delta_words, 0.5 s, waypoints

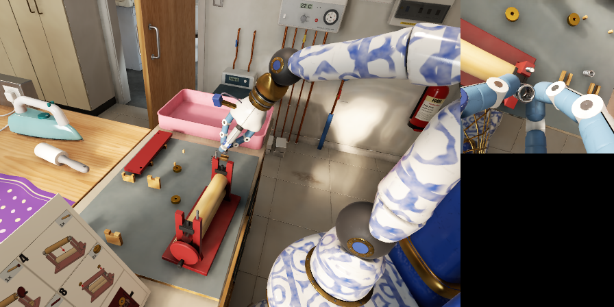R 23 396 578, -43 89 15, 33 0 94, 9, tips 0 -26 146, 5 1 147, -6 1 147. Base. Camera 621, 5 60 80, 100 -8 0

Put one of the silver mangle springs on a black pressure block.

R left 1 down 6 away 1 tipaway 4 ccw 1 tipleft 3 close 9t500505499i490496494m511496494 B500500500
